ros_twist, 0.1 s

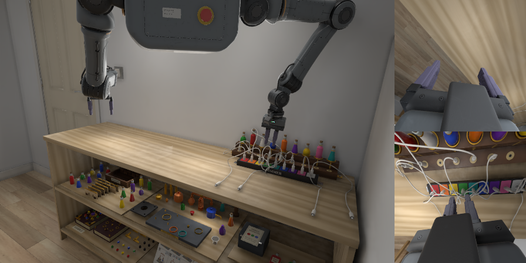R 137 -441 142, 13 -1 -99, -61 -79 -7, 23. L 544 347 206, 0 0 -100, 0 -100 0, 94. Base. Camera -800 120 479, 94 -22 -28, -21 -98 3

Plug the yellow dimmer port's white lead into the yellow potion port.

right_twist: {linear: {x: -0.069, y: 0.195, z: -0.029}, angular: {x: 0.47, y: 0.58, z: -0.10}}
right_gripper: {position: 0.023}
left_twist: {linear: {x: 0.000, y: 0.000, z: 0.000}, angular: {x: 0.00, y: 0.00, z: 0.00}}
left_gripper: {position: 0.094}
cmd_vel: {linear: {x: 0.000, y: 0.000}, angular: {z: 0.00}}
